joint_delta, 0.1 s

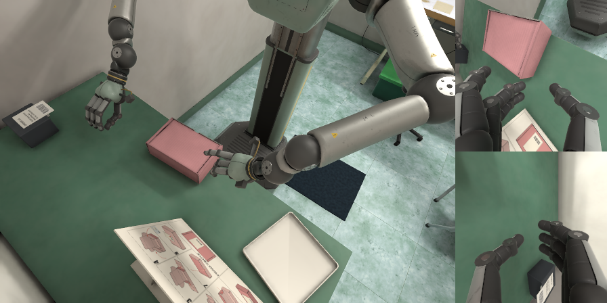R joints 64 56 -92 97 -14 -28 100, 692 -256 909, 75 19 -63, 65 -1 76, 24, tips 0 -21 145, 23 20 147, 0 21 147, -23 20 147. L joints 75 50 -96 88 -47 21 62, 563 160 907, 3 -63 -78, -37 72 -59, 39, tips 0 40 145, 23 -71 147, 0 -17 147, -23 -18 147. Torso joints 796. Base. Camera 867 364 1577, -46 -30 -84, -63 78 7

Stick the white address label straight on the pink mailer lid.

R469547481473613542431502t500499501i500500500m500501500r500501500 L539482471507477483397489t500489500i500500500m500502500r500504500 B500500500
